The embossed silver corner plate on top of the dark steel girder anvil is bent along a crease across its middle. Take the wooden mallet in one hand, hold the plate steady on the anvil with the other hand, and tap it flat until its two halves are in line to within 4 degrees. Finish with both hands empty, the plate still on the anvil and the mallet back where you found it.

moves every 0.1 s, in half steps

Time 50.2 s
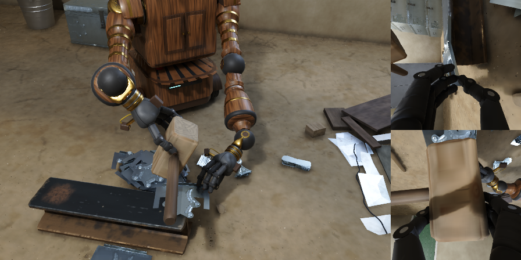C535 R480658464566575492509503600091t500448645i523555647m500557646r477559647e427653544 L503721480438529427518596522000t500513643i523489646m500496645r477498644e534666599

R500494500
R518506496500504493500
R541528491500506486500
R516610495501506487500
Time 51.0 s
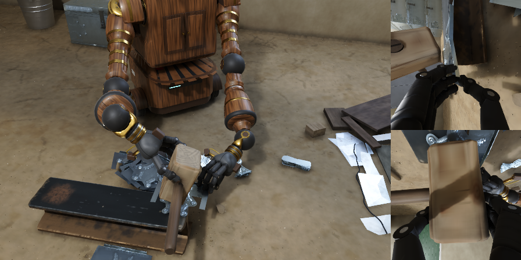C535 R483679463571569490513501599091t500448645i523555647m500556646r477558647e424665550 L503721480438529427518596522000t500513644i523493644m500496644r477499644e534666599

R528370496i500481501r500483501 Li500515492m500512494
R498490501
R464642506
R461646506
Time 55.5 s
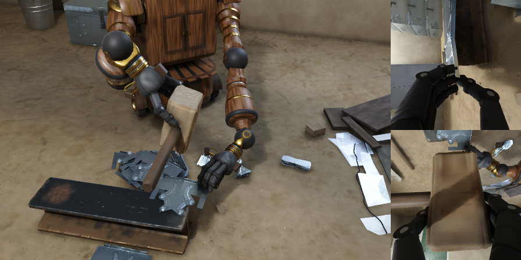C535 R484637467563576484523501597090t500448645i523555647m500556647r477556647e431646542 L503719479438529427519596522000t500512644i523494644m500497644r477499643e536658595

hold
hold
hold
hold
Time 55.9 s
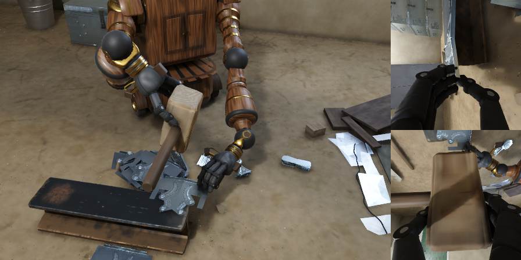C535 R484637467563576484523501597090t500448645i523555647m500556647r477556647e431646542 L503720479438529427519596522000t500512644i523494644m500497644r477499643e536658595

L500496500
hold
hold
hold
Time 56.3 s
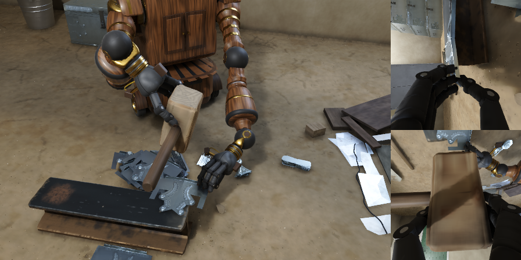C535 R484637467563576484523501597090t500448645i523555647m500556647r477556647e431646542 L503719479438529427519596522000t500512644i523494644m500497644r477499643e536657595

R485512514501504513500
R475542525503508527500
R481602519504506521500
R490664504
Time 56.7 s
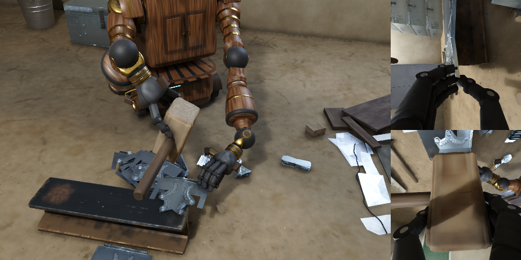C535 R480654471552584484527502596090t500448645i523555647m500556647r477556647e431654545 L503719479438529427519596522000t500512644i523494644m500497644r477499643e536657595

R485724479
R475748464
R483626480
R507416515
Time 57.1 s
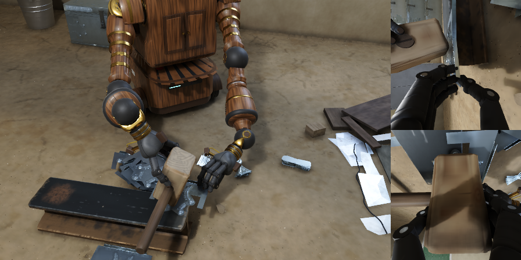C535 R477689466552584485526501596090t500448645i523556647m500556647r477556647e426670553 L503720479438529427519596522000t500512644i523495643m500497644r477499644e536657595

R516320530 Lt500474485i500510496r500510494
R517298523496500500500
R506336513
R503358505
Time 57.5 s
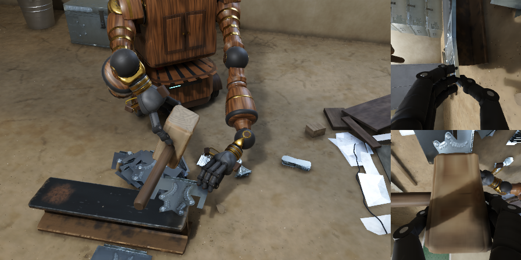C535 R480652471552584484527502596090t500448645i523556647m500556647r477556647e430657546 L503720479438529428519596522000t500512644i523495644m500497644r477498644e536657595

R501444502
R500576500
R489696486
R478742469
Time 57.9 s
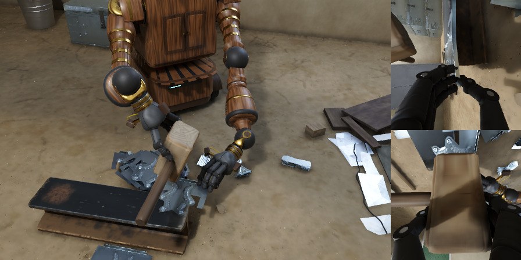C535 R479675468552584485526501596090t500448645i523556647m500556647r477556647e429663549 L503720479438529428519596522000t500512644i523495644m500497644r477498644e536657595

R476692470
R497500499
R513344528
R519300526
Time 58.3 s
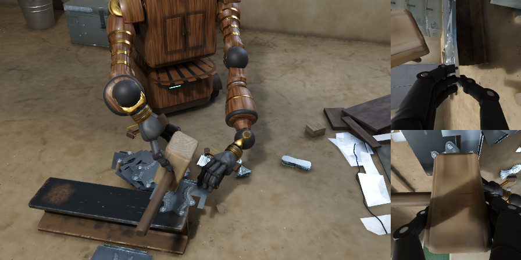C535 R479671469552584484527502596090t500448645i523556647m500556647r477556647e427667551 L503719479438529427519596522000t500512644i523495644m500497644r477498644e536657595

R511320517
R504350507
R502398503
R498520501
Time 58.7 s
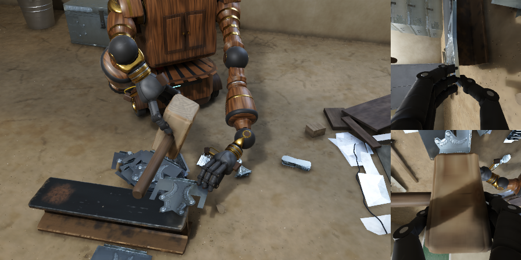C535 R480647471552584484527502596090t500448645i523556647m500556647r477556647e432652544 L503719479438529427519596522000t500512644i523495644m500497644r477498644e536657595

R496650493
R484732475
R475740464
R483600485
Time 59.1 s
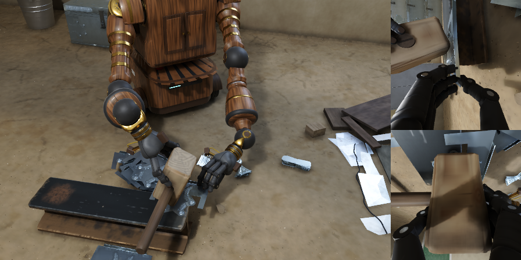C535 R477691465553583484526502597091t500448645i523556647m500557647r477556647e426670553 L503720480438530428519596523000t500513644i523496644m500497644r477498643e536657595

R507410515
R517326527 Lt500474484r500509496
R518276524
R510306515
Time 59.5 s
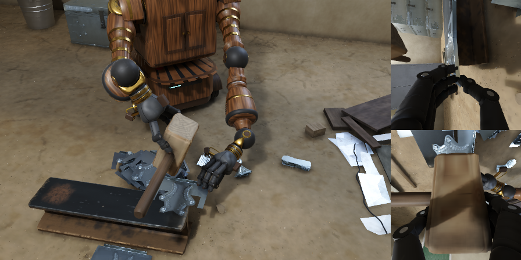C535 R480657470552584484527502596090t500449645i523556647m500556647r477556647e429661548 L503719479438529427519596522000t500512644i523495644m500497644r477498644e536657595

R504350507
R501408502
R498458501
R498490501
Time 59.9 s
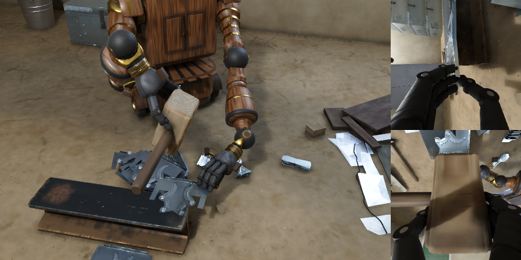C535 R480643471552584484527501596090t500449645i523556647m500556647r477556647e433649543 L503720479438529427519596522000t500512644i523495644m500497644r477498644e536657595

hold
hold
R499492498496496500500
R500500496494494501500
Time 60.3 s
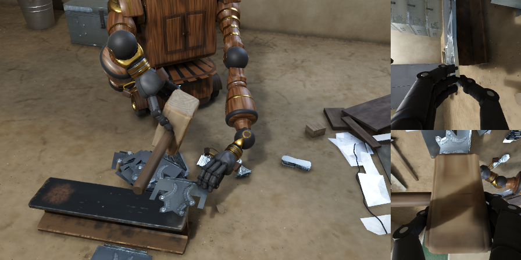C535 R480643470552584484525503597090t500449645i523556647m500556647r477556647e432649543 L503719479438529427519596522000t500512644i523495644m500497644r477498644e536657595

R498560497495496503500
R499640498
R489712483500500500500
R479744466
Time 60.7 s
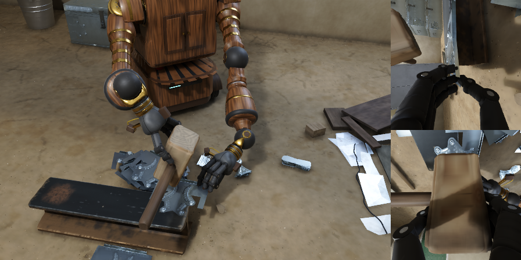C535 R479678467552584484523504597090t500449645i523556647m500556647r477556647e429664550 L503720479438529427519596522000t500512644i523495644m500497644r477498644e536657595

R480662475
R501460509 Li500511494r500510495
R514334529 Li500510495m500511495
R518298524
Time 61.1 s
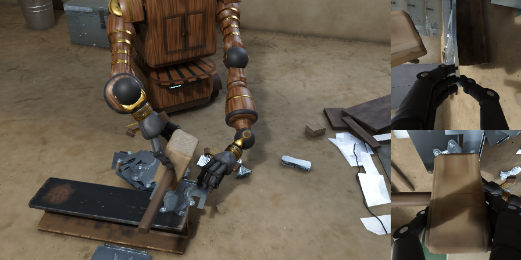C535 R479670469552584484524504597090t500449645i523556647m500556647r477556647e428666550 L503719479438529427519596522000t500512644i523495644m500497644r477498644e536657595

R508328516
R504354507
R501418502
R498548501
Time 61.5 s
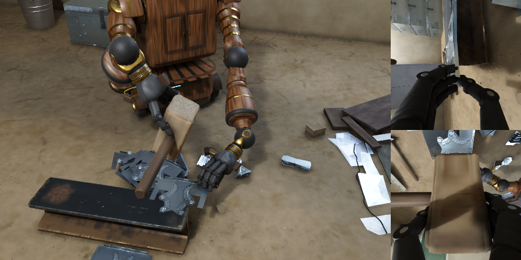C535 R480649470552584483524505597090t500449645i523556647m500556647r477556647e432652544 L503719479438529427519596522000t500512644i523495644m500497644r477498644e536657595

R492674491
R482738471
R476718465
R493544493
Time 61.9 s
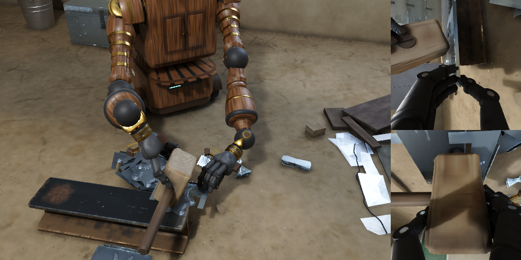C535 R477690465552584484523504597090t500448645i523556647m500556647r477556647e426670553 L503720479438529427519596522000t500512644i523495644m500497644r477498644e536657595

R498492501498500501500 L500496500
hold
hold
hold
R500496500497500499500
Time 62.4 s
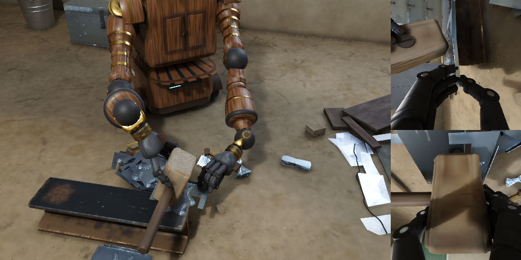C535 R477690465552584485523503597090t500448645i523556647m500556647r477556647e426669553 L503720480438529427519596522000t500512644i523495644m500497644r477499644e536659595

hold
R502486503
R506472506496500500500
R509446506494498501500
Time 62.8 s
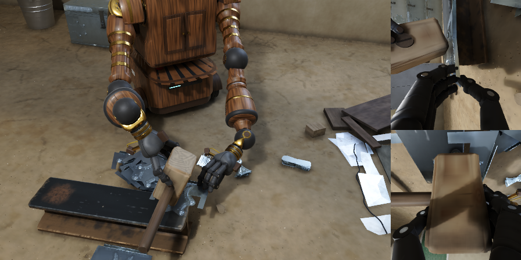C535 R478689466552584484523504597090t500449645i523556647m500556647r477556647e426670553 L503720479438529427519596522000t500512644i523495644m500497644r477498644e536658595

R507420507
R505404508496498500500
R505400508
R505400508
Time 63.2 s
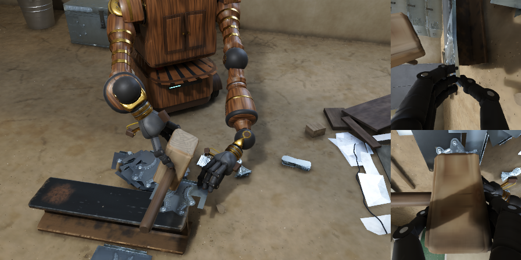C535 R479672468552584483522506597090t500449645i523556647m500556647r477556647e428664550 L503720479438529427519596522000t500512644i523495644m500497644r477498644e536658595

R505400508
R503402508
R503402508
R503414508
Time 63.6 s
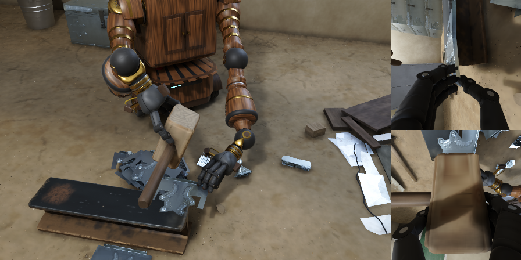C535 R480652469552584483522506597090t500449645i523556647m500556647r477556647e431654545 L503720479438529427519596522000t500512644i523495644m500497644r477498644e536658595

R501432506
R499458503
hold
hold
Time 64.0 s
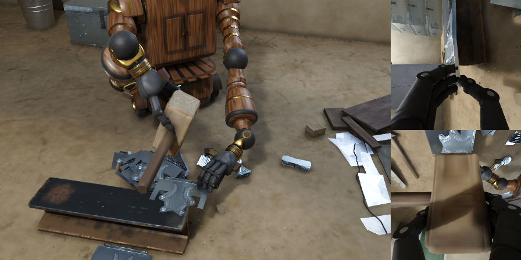C535 R481643470552584483522506597090t500449645i523556647m500556647r477556647e433649543 L503720480438529427519596522000t500512644i523495644m500497644r477498644e536658595

R499492503
R496492505 Lm500512494
R492506505498502501500
R492572503
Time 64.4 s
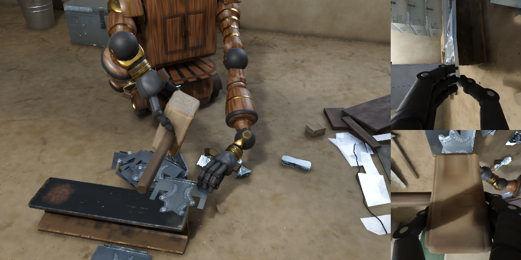C535 R480644470552584483522506597090t500449645i523556647m500556647r477556647e433651543 L503720479438529427519596522000t500512644i523495644m500497644r477498644e536658595

R494650499
R482722483
R476750465497500499500 L500496500
R488620481 L503498498
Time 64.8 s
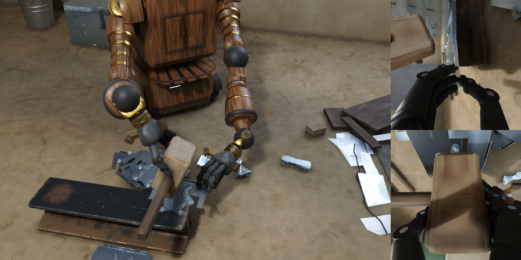C535 R476689466552584483523506597090t500449645i523556647m500556647r477556647e425670554 L502720480438529428519596522000t500512644i523495644m500497644r477498644e536656594

R512406516
R502508499500500500500r500484501 L500496500
R502506499 L500500500
hold
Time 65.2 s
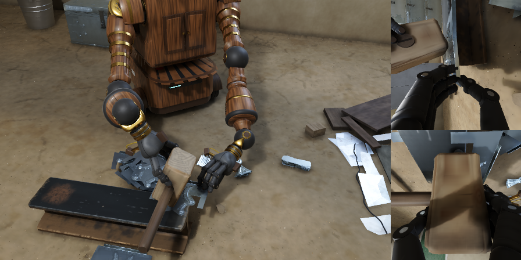C535 R477690466553583483522506597090t500448645i523556647m500556647r477556647e426670554 L503720480438529427519596522000t500512644i523496644m500497644r477498644e537657595

L497496499
R496500500 L494494499
R499476503
R504420507496502500500 L496496498
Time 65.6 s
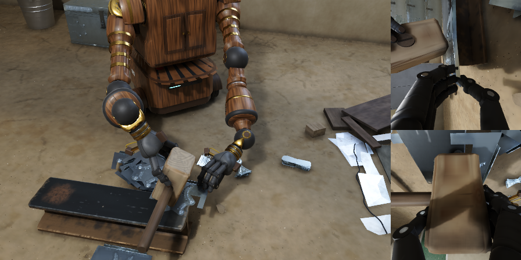C535 R476690466552584484523505597090t500448645i523556647m500556647r477556647e425670553 L503720480438529427519596522000t500512643i523496644m500497644r477498644e536657595

R508362509
R509336511
R508342514496500500500
R510344515
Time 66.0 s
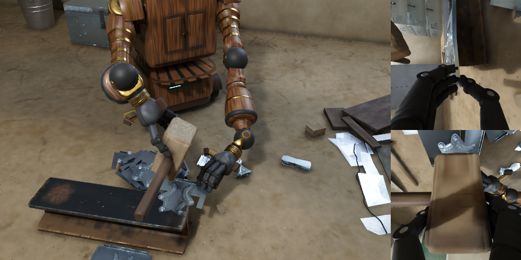C535 R478661468552583481524507597090t500449645i523556647m500556647r477556647e428660547 L502720480437529428519596522000t500512643i523495644m500497644r477498644e536658595

R508366514497502499500 Lt500475485
R505424508
R501502502 L500500500
R499586498
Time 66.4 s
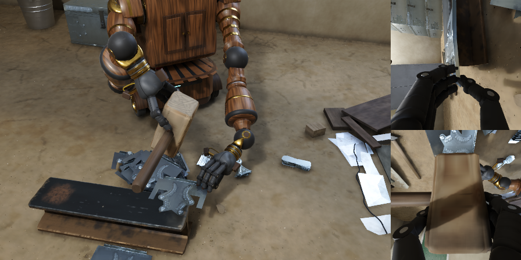C535 R479646470552583480525507597090t500449645i523556647m500556647r477556647e431653544 L502720480438529427519596522000t500512643i523495644m500497644r477498644e536657595

R495662492
R484734475
R478724469
R491550496
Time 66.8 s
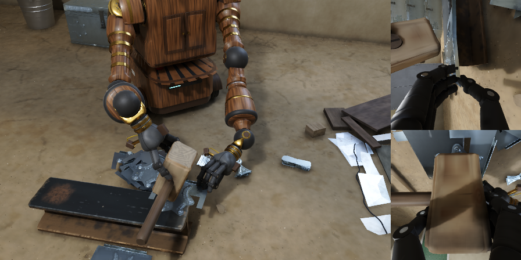C535 R477691466552583482524506597090t500449645i523556647m500556647r477556647e425671554 L502721480438529428519596522000t500512644i523496644m500497644r477498644e536657595

R511358521
R518312524
R511324517
R504348510 Lt500475486m500513494r500512494
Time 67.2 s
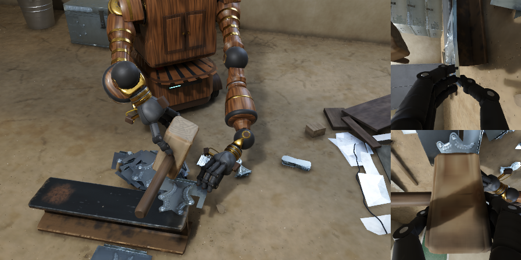C535 R479660470552583481525507597090t500449645i523557647m500556647r477556647e429661548 L502720480438529428519596522000t500512643i523496644m500497644r477498644e536657595

R500386504
R498498501
R497624495
R487724475
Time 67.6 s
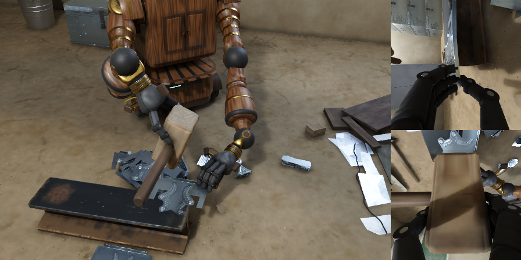C535 R479661469552583481525507597090t500449645i523557647m500556647r477556647e429661548 L502720480438529427519596522000t500512643i523495644m500497644r477498644e536657595

R478742464
R488590489497500499500
R508388521
R517316527 Lt500476486m500514493r500502499
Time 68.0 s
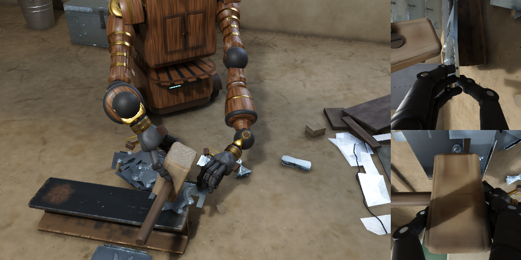C535 R478681468553583481524507597090t500448645i523556647m500556647r477556647e426669553 L502720480438529428519596522000t500511643i523495644m500496645r477508639e536657595

R512318519
R504346510
R502370503
R501472502
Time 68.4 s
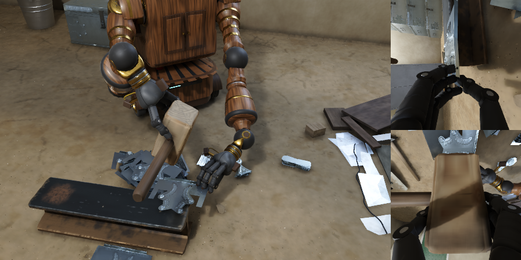C535 R479648470552583480525507597090t500448645i523556647m500556647r477556647e431654545 L502720480437529428519596522000t500511643i523495644m500495644r477508639e536657595

R499596498
R487710480
R478754464 Lt500477487m500516492
R484630482
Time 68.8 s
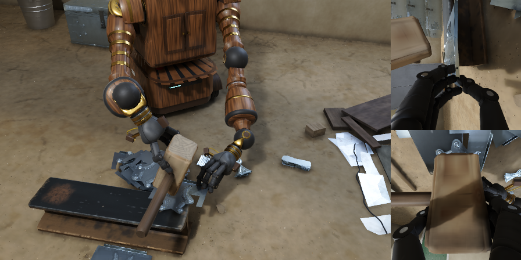C535 R477687466552583481524507597090t500448645i523556647m500556647r477556648e426671554 L502720480438529428519596522000t500511643i523495644m500495644r477508639e536657595

R505422516
R515324528
R513314520
R505342511
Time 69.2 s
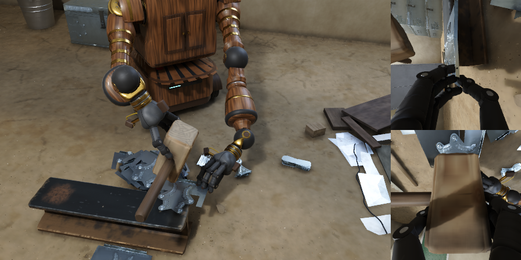C535 R479663469552583480525507597090t500448645i523556647m500556647r477556648e428663549 L502720480438529428519596522000t500511643i523495644m500495644r477508639e536657595

R503358505
R501448502
R500574500
R489696483
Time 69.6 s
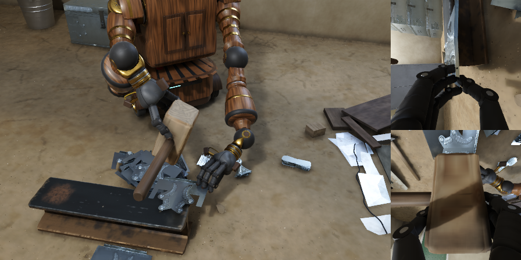C535 R480656470552583480525507597090t500448645i523556647m500556647r477556648e430659547 L502720480438529428519596522000t500511643i523495644m500495644r477508639e536657595

R479754466
R480674475
R498490504
R509356522 Lt500476486i500513494m500517492r500501500
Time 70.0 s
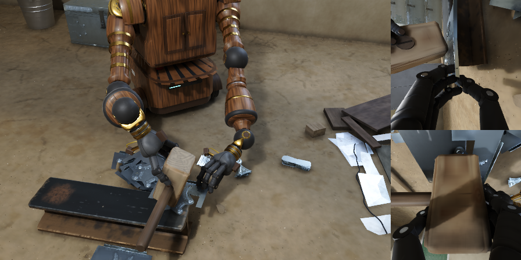C535 R477687466553583481524506597090t500448645i523556647m500556647r477556648e425671554 L502720480438529428519596522000t500511644i523495644m500495644r477508639e536657595

R515294524
R511298517
R505336508
R500392504
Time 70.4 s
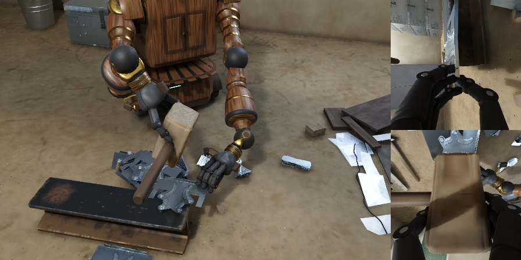C535 R479650470552583480525507597090t500448645i523556647m500556647r477556648e430655545 L502720480437529428519596522000t500511644i523495644m500495644r477509639e536657595

R499446503
hold
hold
R498488501
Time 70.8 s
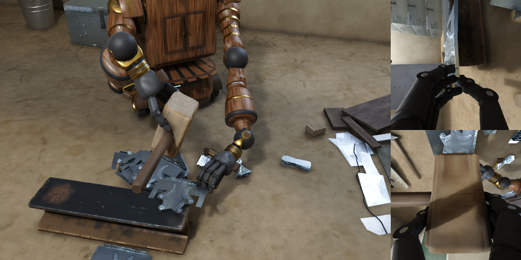C535 R480644470552583481524507597090t500448645i523556647m500556647r477556648e431652544 L502720480438529428519596522000t500511644i523495644m500495644r477509639e536657595

hold
L503498498
L505498497502498499500
L508498495503494498500
